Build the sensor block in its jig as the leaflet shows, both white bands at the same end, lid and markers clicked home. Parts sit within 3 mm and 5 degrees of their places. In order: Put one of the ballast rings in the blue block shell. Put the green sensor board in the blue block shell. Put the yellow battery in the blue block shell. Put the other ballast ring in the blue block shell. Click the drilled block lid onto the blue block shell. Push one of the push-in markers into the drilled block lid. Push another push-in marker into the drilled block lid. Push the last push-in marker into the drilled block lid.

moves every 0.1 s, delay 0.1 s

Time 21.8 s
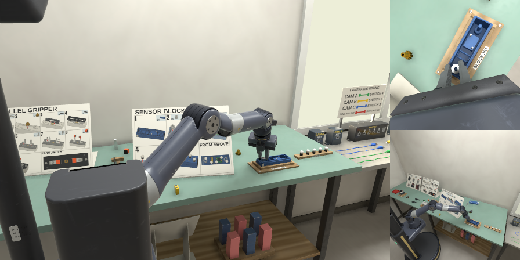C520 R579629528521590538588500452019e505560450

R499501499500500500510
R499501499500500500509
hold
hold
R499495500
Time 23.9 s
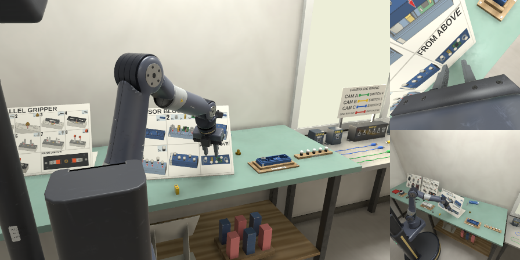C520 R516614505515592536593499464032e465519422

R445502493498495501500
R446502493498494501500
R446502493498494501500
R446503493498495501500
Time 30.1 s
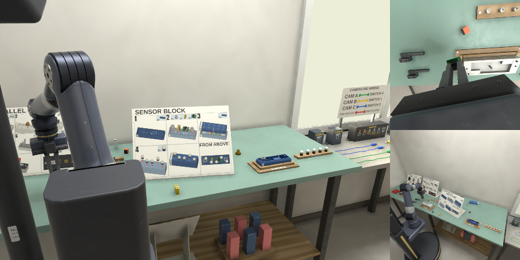C520 R378612472500600500587500549013e429517415

R542480482499508499500
R541480482500509500500
R538481483500508500500
R530485487500506499500
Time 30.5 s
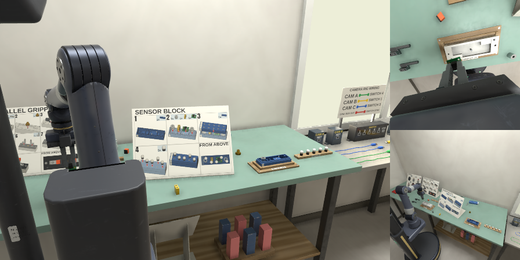C520 R396603465499600500593501537013e443514401

R521490491500505499500
R512495495
hold
hold
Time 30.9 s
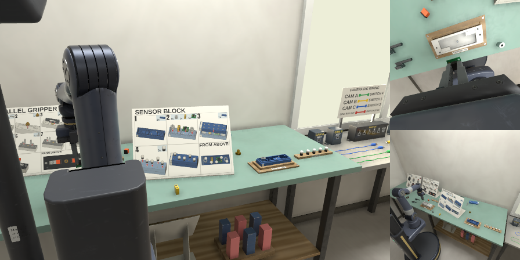C520 R406599461500600500595500530013e449514393

hold
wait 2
R500500501
hold
hold
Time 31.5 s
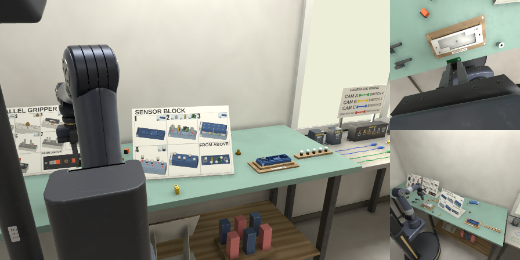C520 R406599461500600500595500530013e449514393

hold
B500498500
B501494500
B501487500
B501480500
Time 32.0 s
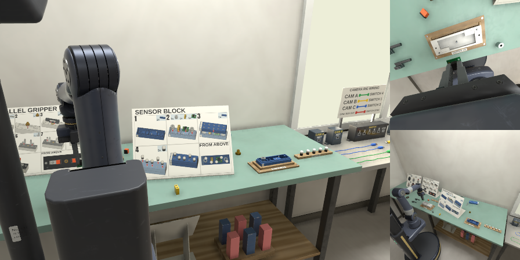C520 R406599461500600500595500530013e450514394

B502473499
B503467499
B503461499
B503456499
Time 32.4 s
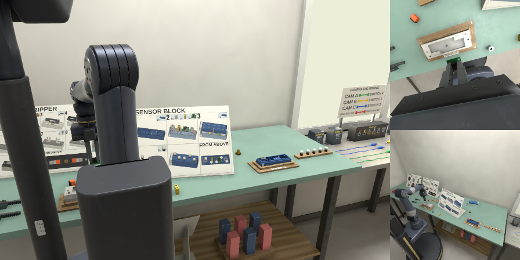C520 R417599466500600500595500530013e460514398

B503450498
B504445498
B504440498
B505437498
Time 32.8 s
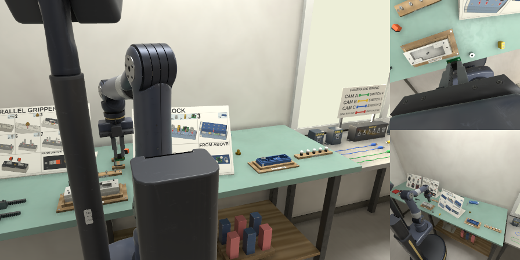C520 R435599473500600500595500530013e480514406

B505435498
B505432498
B505429498
B505429498
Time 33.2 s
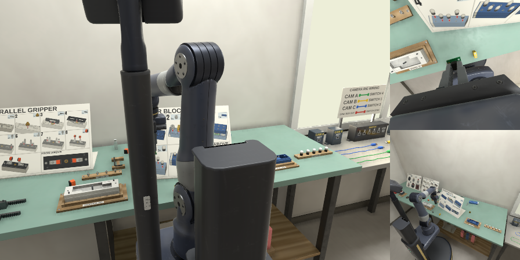C520 R465599485500600500596500529013e507514416

B505429498
B505429498
B505429498
B504431498
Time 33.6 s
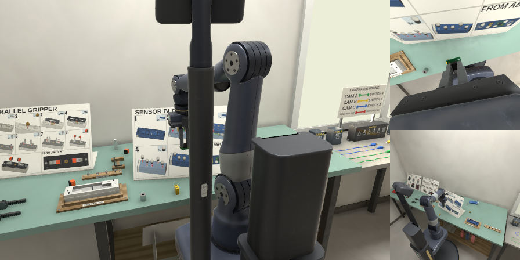C520 R495599496500600500596500529013e537514428

B504433498
B505437498
B505439498
B504443498
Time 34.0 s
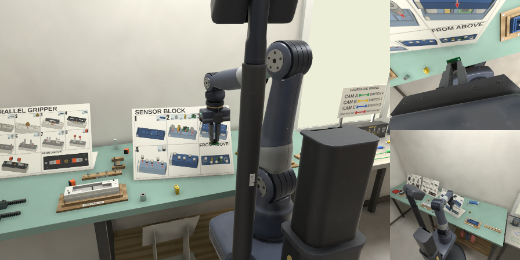C520 R523599507500600500596500528013e565514438

B503447499
B503453499
B503459499
B503465499
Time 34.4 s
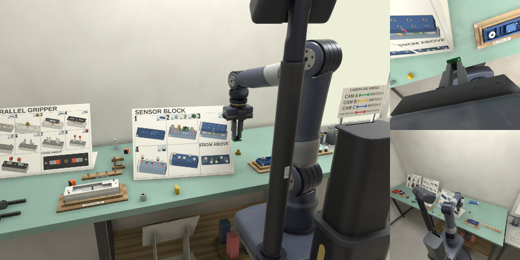C520 R546599515500600500596500528013e587514446

B502471499
B502477499
B501484499
B501491500
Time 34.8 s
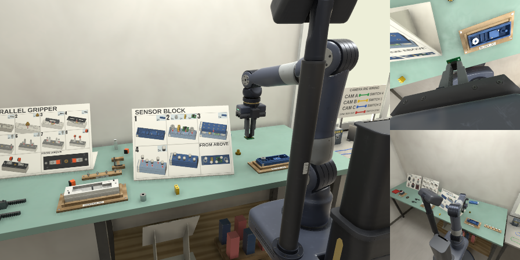C520 R559599519500600500596500527013e599514450

hold
hold
hold
hold
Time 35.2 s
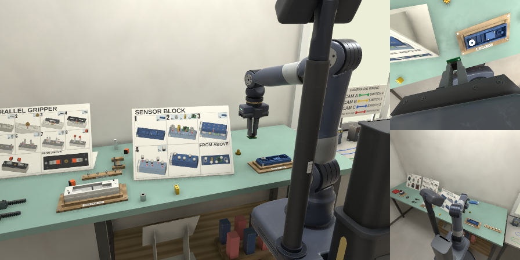C520 R561599520500600500596500527013e601514451

R513507504
R525514509
R534519512
R540523514
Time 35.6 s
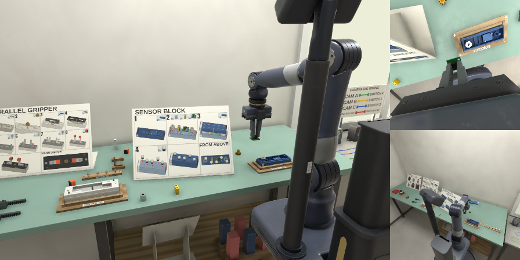C520 R566602522500600500596500527013e601513451

R543525515
R543525515
R541525515500499499500
R537526513
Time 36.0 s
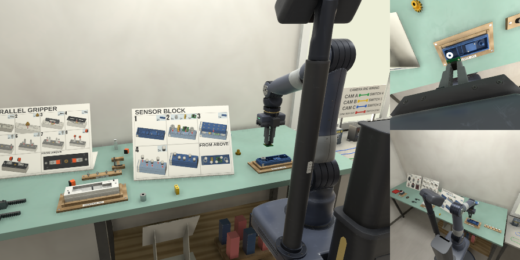C520 R584612529499600500596501527013e599514456

R524526509
R511523504
R504514501
hold
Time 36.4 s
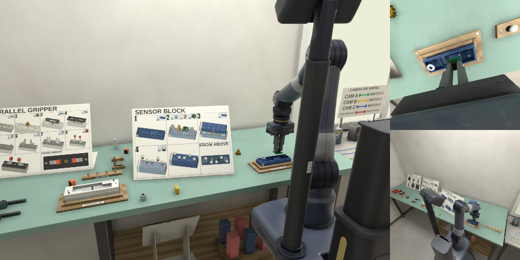C520 R595623533500600500596500528013e599514466

hold
hold
R500501500
R500503501500500501500
R500505502
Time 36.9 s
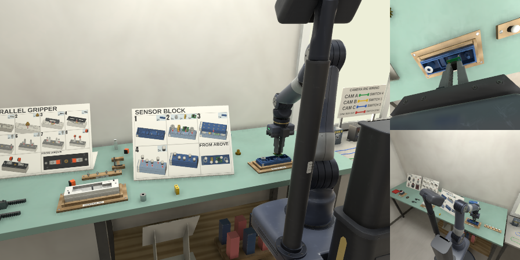C520 R595625533501600500596499528013e599515467

R500505501
R500505500
R501505500
R501505500
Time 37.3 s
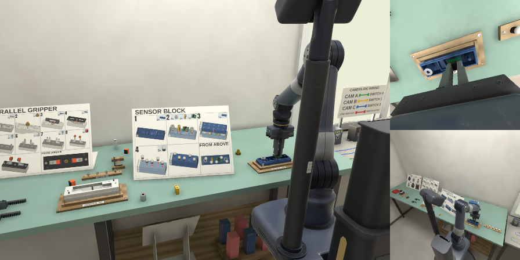C520 R595627534500600500596500528013e599515469

R500505499
R500505499
R500507499
R500500500
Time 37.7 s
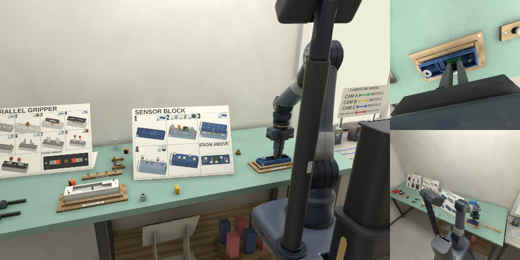C520 R595628534500600500596500528013e599515470

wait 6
R500501499
R500502499
hold
hold
R500503499
hold
R501503500
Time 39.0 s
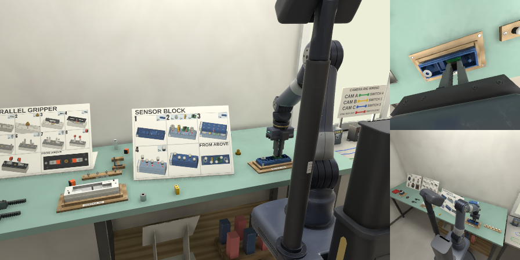C520 R595628534500600500596500528013e599515470

R501502500
R501502499
R501503498
R500503498
R500502499
R499502499
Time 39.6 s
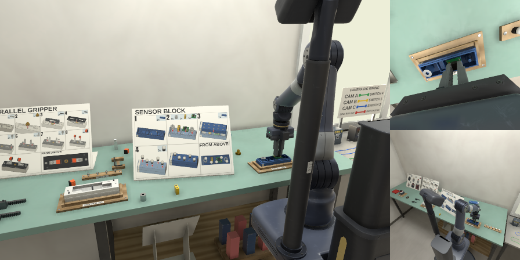C520 R595628534500600500596500528013e599515469

R499502500
R500502500
R501503500
hold
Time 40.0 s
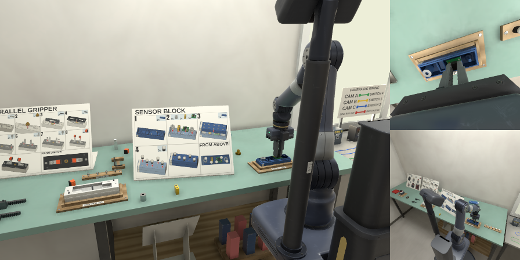C520 R595629534500600500596500528013e599515470

R500501500
R500502500
R500503500
R500503500
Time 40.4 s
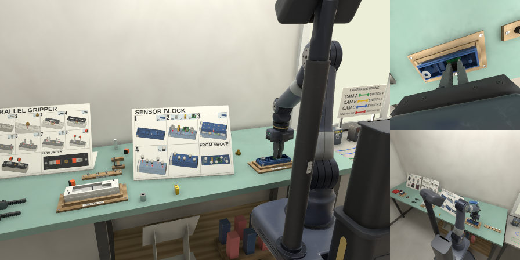C520 R595630534500600500596500528013e599515471

R500503500
R500504500
hold
R501504499499500500500
hold
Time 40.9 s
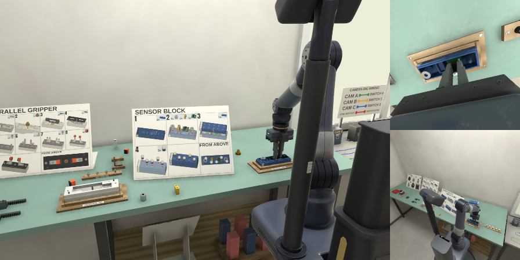C520 R595630534500600500596500528013e599515471

R501503499499500499500
hold
R500500500500500500500
hold
hold
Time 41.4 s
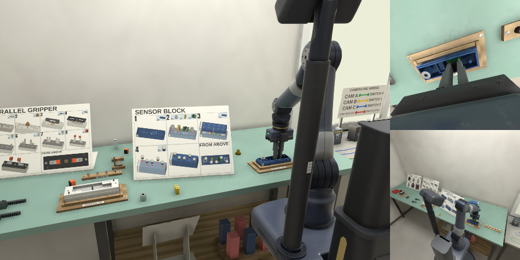C520 R595630534501600499596500528013e599515471

R501500500
hold
R501500500500500500510
R500500500500500500508
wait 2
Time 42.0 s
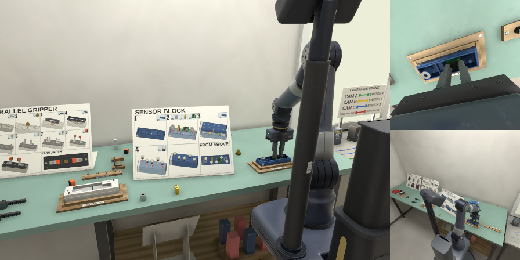C520 R595630534501600499596500528021e599515471

R501499500
R500488499
R498474498500500500509
R486471493
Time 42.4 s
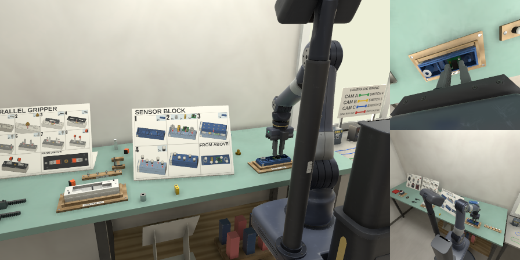C520 R594627534501600499596499528021e599515470

R471476486
R460485481
R455494478500501501500
R454499478
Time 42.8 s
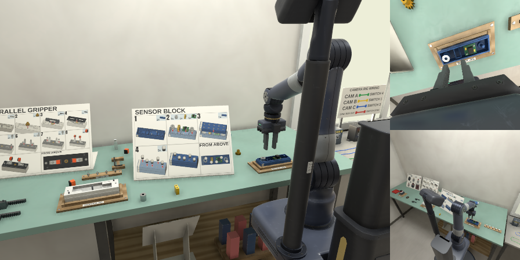C520 R581618527501600499596499528030e599514459

R454500478
R453501477
R452501477
R453501478
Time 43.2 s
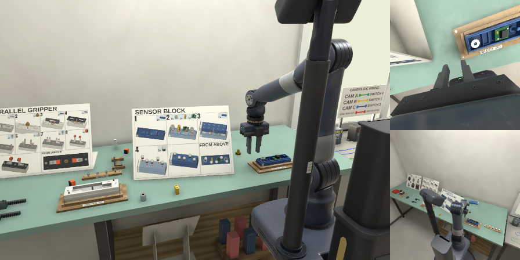C520 R560618517501600500596499527030e598514457

R453500477
R453500477500501501500
R452500477
R452501478
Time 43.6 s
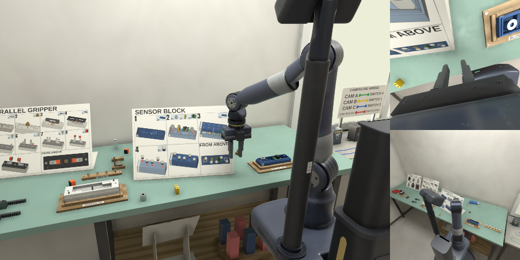C520 R540618506501600500596499526030e594514459

R453501478
R453500478
R453500478500500500500
R453501477
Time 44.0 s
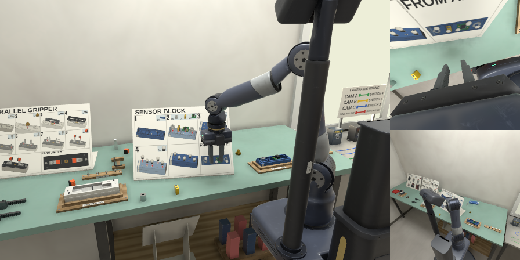C520 R519617496500600500596500526030e584515462

R452501477500501501500
R453500478
R454501478
R456507479
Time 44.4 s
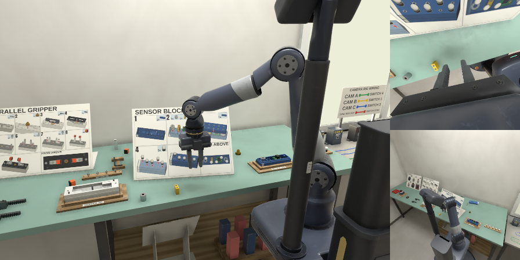C520 R498618486501600500597499526030e571519463

R461515482
R475521488
R490523495
R499516500
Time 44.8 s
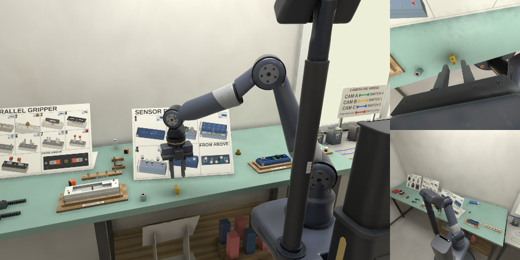C520 R484625479501600500597499526030e557525462

hold
R501500500
hold
R501500500
R500507498500498500500
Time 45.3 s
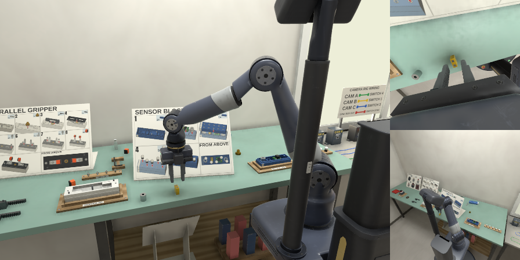C520 R484628479500600500597500526030e555526463

R498515496500496500500
R498519497
R500518499500498500500
R501512499
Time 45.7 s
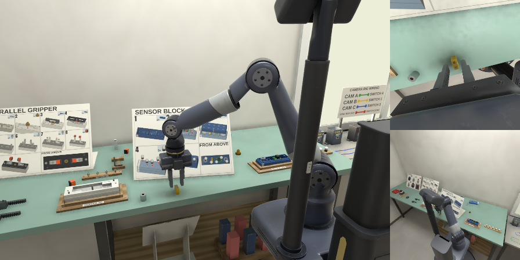C520 R483633478500600500596500529030e552528463

R501505499
hold
hold
R501499500500500501470
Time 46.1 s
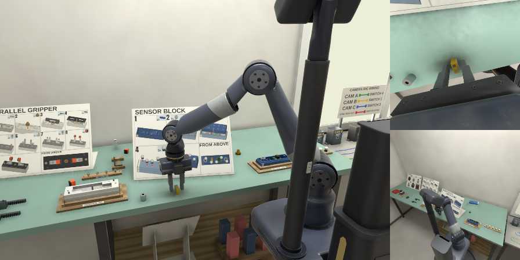C520 R483637478500600500595500530030e550529463

hold
hold
hold
hold
